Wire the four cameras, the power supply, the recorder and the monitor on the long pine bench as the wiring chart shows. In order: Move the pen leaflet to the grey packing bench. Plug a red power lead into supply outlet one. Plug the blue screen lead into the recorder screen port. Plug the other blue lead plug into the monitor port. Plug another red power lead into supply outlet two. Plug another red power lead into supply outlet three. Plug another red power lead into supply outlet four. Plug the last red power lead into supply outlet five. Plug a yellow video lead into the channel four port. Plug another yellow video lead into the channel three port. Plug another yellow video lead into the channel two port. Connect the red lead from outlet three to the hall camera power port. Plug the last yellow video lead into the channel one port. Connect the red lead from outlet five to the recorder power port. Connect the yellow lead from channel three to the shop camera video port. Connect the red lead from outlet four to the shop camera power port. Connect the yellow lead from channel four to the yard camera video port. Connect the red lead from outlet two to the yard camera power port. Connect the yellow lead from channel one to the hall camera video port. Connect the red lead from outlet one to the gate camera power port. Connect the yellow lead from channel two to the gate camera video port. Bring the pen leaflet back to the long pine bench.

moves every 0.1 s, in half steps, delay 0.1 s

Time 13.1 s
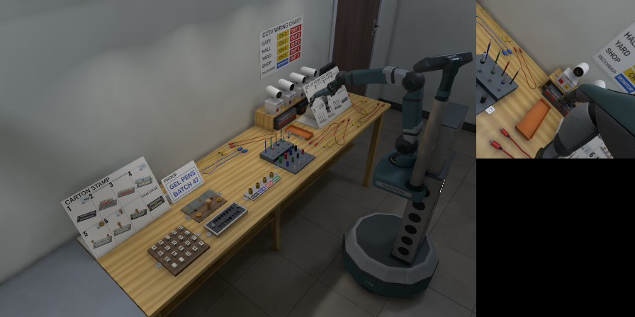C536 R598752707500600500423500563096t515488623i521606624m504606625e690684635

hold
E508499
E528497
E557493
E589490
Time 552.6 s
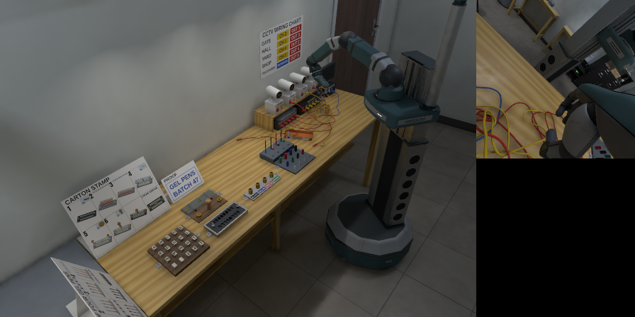C536 R616770779489599493564501423016t517525607i517569608m506544574e637666740

B491500532
R499498498 B488500543
B486499553
B484499562
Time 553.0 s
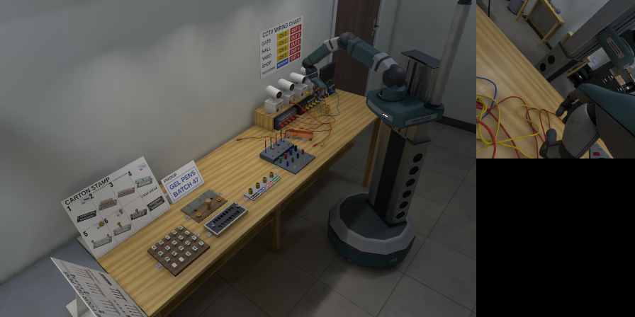C536 R609770772490599492571501430016t517525607i517569608m506544574e634666735

R498500498 B482499568
B481499573
B480499576
B480498577
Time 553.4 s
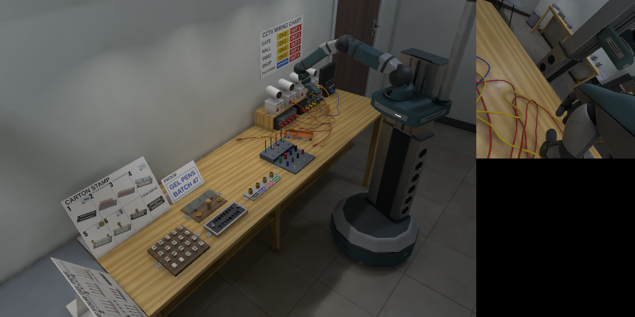C536 R597770754492599490585501447016t517525607i517569608m506544574e630666724

B480498577
B480498574
B481499569
B483499563
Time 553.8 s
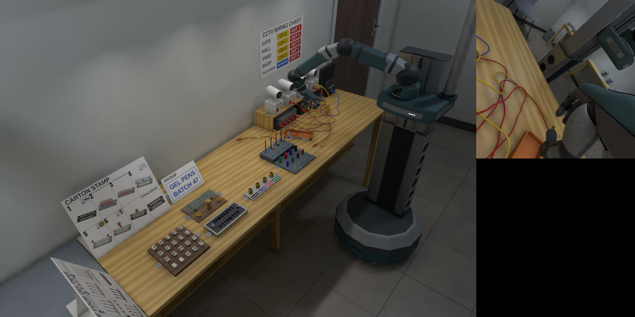C536 R589770733495599489595501468016t517525607i517569608m506544574e628666711

B485499556
B487499547
B490499536
R501500503 B494500525
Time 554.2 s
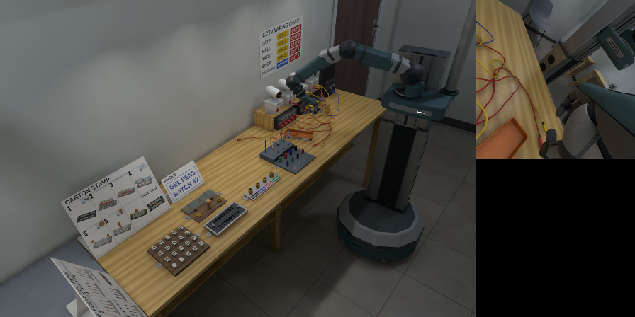C536 R587770718497599488599501483016t517525607i517569608m506544574e628666702

B497500513
R501500503 B502500502
R501500503 B513500492
B527499482
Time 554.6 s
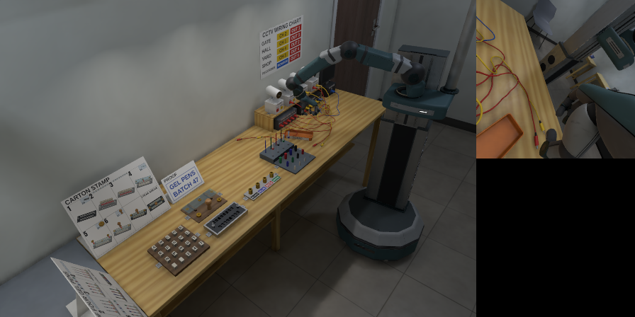C536 R586769715497599487599501486016t517525607i517569608m506544574e628666699

B540499473
R497502497 B549498467
B557498462
B560498459
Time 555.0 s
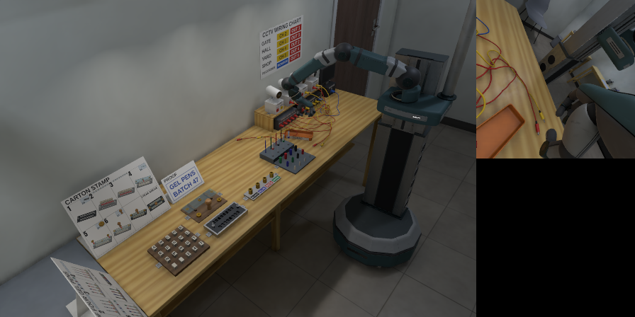C536 R578770712496599488597501477016t517525607i517569608m506544574e620666694

R498500499 B561498459
B557498460
B551498465
B541498471
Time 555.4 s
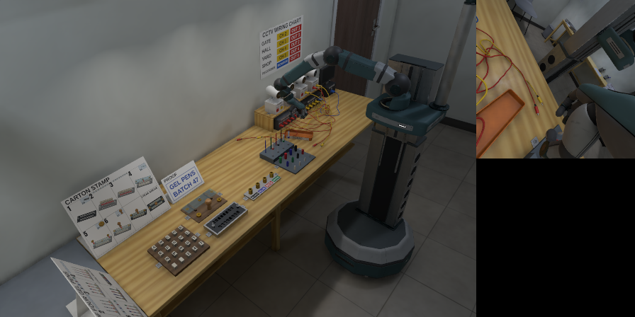C536 R566770708495599489594501465016t517525607i517569608m506544574e606666685

B529499481
B515499492
R502498500
hold
